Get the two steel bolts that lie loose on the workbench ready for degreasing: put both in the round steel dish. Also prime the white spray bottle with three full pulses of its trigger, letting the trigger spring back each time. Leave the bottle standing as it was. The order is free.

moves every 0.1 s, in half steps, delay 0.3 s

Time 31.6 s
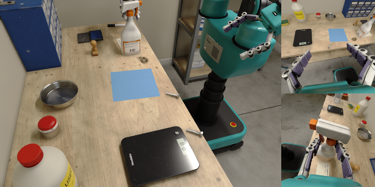C545 R483607491521557421404499473047e554515552 L571591402420560497479477595116e628503493

R514492504501500498524
hold
hold
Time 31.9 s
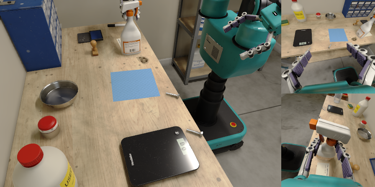C545 R483607491521557421404498473047e554515552 L571591402420560497479477595116e628503493

hold
R501498503501500498469
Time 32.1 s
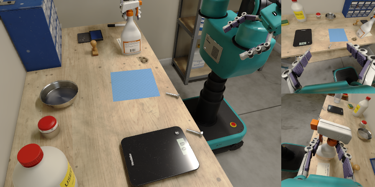C545 R485607491522557421404499473071e555514552 L571591402420560497479477595116e628503493

R496500500
R492502499500500500500
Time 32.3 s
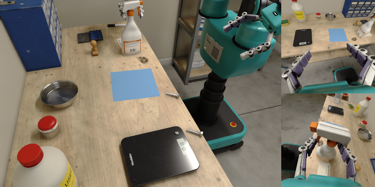C545 R485607491522557421404499473071e555514552 L571591402420560497479477595116e628503493

hold
R496500498
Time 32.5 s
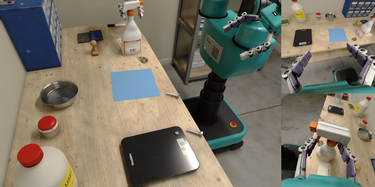C545 R484607491522557421404500473061e555514552 L571591402420560497479477595116e628503493

R500500500
R502500501501500498490
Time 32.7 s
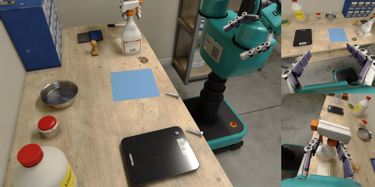C545 R483607491522557421404499473048e554514552 L571591402420560497479477595116e628503493

R502500501501500498490
hold
